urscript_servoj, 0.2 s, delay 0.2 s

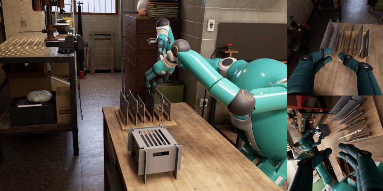R joints 83 72 -6 99 -68 93 -10, 502 -205 295, 26 70 -66, -33 -58 -75, 15, tips 0 -17 145, 12 16 146, -12 16 146. L joints 106 47 -40 84 -89 81 -113, 603 -3 227, 27 -60 -75, -96 -18 -20, 15, tips 0 17 145, 12 -15 147, -12 -15 147. Torso joints 407. Base. Camera 952 1127 571, -25 -91 -32, -97 26 3
servoj([1.4461, 1.2587, -0.1026, 1.7243, -1.1836, 1.6240, -0.1662]) # right
rq_move(224) # right
set_thumb([0.000, -0.017, 0.145]) # right
set_index([0.012, 0.016, 0.146]) # right
set_middle([-0.012, 0.016, 0.146]) # right
servoj([1.8471, 0.8128, -0.6993, 1.4626, -1.5617, 1.4100, -1.9758]) # left
rq_move(225) # left
set_thumb([0.000, 0.017, 0.145]) # left
set_index([0.012, -0.015, 0.147]) # left
set_middle([-0.012, -0.015, 0.147]) # left
set_torso([0.407])
set_base([0.000, 0.000, 0.0000])

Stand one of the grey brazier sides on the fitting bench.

servoj([1.5108, 1.1822, -0.1638, 1.6520, -1.2232, 1.7124, -0.4850]) # right
rq_move(221) # right
set_index([0.012, 0.017, 0.147]) # right
set_middle([-0.012, 0.017, 0.147]) # right
servoj([2.0022, 0.5706, -0.8193, 1.0548, -1.6045, 1.4547, -2.1590]) # left
rq_move(221) # left
set_thumb([0.000, 0.018, 0.146]) # left
set_index([0.012, -0.016, 0.147]) # left
set_middle([-0.012, -0.016, 0.147]) # left
set_base([0.000, 0.000, -0.0001])
